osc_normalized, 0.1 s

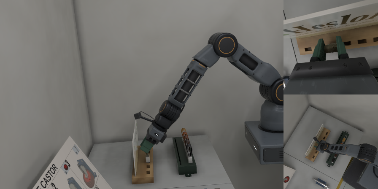R 628 118 93, 61 5 -79, 8 -100 0, 30. Camera 451 1373 602, 13 -97 -22, -99 -11 -10

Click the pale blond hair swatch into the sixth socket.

[-0.031, -0.006, 0.074, 0.000, 0.000, 0.000, 1.00]
